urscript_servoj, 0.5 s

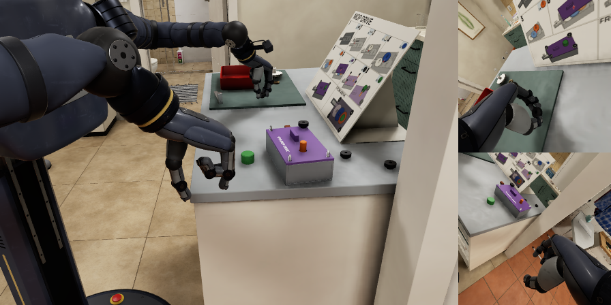R joints 100 54 -96 127 77 -56 32, 452 -106 1006, 0 0 -100, 69 72 0, 27, tips 15 17 124, 15 75 125, 6 43 74, -10 41 66, -21 39 59. L joints 121 113 -123 122 41 -87 81, 336 583 923, 0 0 -100, -36 -93 0, 15, tips 14 -31 124, 24 -60 126, 6 -62 125, -10 -43 56, -22 -42 51. Torso joints 673. Base. Camera 655 -511 1286, -34 83 -45, 93 35 -4
servoj([1.7488, 0.9470, -1.6771, 2.2128, 1.3489, -0.9695, 0.5599]) # right
rq_move(184) # right
set_thumb([0.015, 0.017, 0.124]) # right
set_index([0.015, 0.075, 0.125]) # right
set_middle([0.006, 0.043, 0.074]) # right
set_ring([-0.010, 0.041, 0.066]) # right
set_little([-0.021, 0.039, 0.059]) # right
servoj([2.1165, 1.9767, -2.1441, 2.1300, 0.7242, -1.5185, 1.4071]) # left
rq_move(216) # left
set_thumb([0.014, -0.031, 0.124]) # left
set_index([0.024, -0.060, 0.126]) # left
set_middle([0.006, -0.062, 0.125]) # left
set_ring([-0.010, -0.043, 0.056]) # left
set_little([-0.022, -0.042, 0.051]) # left
set_torso([0.673])
set_base([0.000, 0.000, 0.0000])

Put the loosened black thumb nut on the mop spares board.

set_thumb([0.015, 0.018, 0.124]) # right
set_middle([0.006, 0.043, 0.073]) # right
set_little([-0.021, 0.038, 0.059]) # right
servoj([2.0934, 1.9719, -2.1848, 2.1171, 0.6982, -1.4698, 1.4423]) # left
rq_move(254) # left
set_thumb([0.017, -0.051, 0.118]) # left
set_index([0.022, -0.050, 0.122]) # left
set_middle([0.006, -0.053, 0.121]) # left
set_ring([-0.010, -0.043, 0.055]) # left
set_little([-0.021, -0.041, 0.051]) # left
set_base([0.000, 0.000, -0.0001])
